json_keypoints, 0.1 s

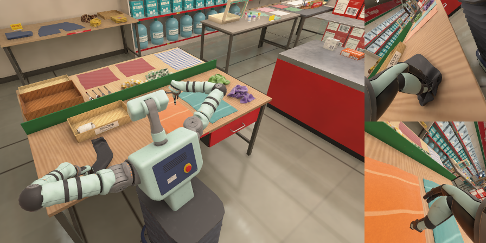R 535 -434 903, 0 0 -100, 70 -72 0, 59, tips 13 3 104, 18 75 106, 3 75 106. L 409 305 764, 2 -3 -100, -48 88 -4, 0, tips 13 -37 105, 18 -48 105, 4 -46 105. Base. Camera -510 396 1814, 58 -50 -64, -65 -76 0
{"right": {"points": [535.5, -434.0, 1022.7, 507.7, -405.9, 902.6, 563.0, -462.9, 902.7], "thumb": [12.5, 3.4, 104.4], "index": [17.7, 75.5, 105.6], "middle": [3.2, 75.3, 105.6]}, "left": {"points": [406.9, 308.6, 884.1, 404.6, 313.7, 763.8, 414.1, 296.2, 764.5], "thumb": [12.9, -37.0, 104.7], "index": [18.2, -48.2, 104.6], "middle": [4.4, -45.6, 104.8]}, "base": [0.0, 0.0, 0.000]}

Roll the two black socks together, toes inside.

{"right": {"points": [535.6, -433.7, 1022.7, 507.7, -405.6, 902.7, 563.1, -462.7, 902.8], "thumb": [12.6, 3.1, 104.4], "index": [17.7, 75.7, 105.6], "middle": [3.3, 75.5, 105.6]}, "left": {"points": [407.2, 307.5, 882.7, 403.7, 313.9, 762.5, 413.2, 296.3, 763.0], "thumb": [17.2, -68.3, 86.1], "index": [16.5, -30.4, 95.9], "middle": [4.5, -35.3, 99.9]}, "base": [0.0, -0.2, 0.000]}
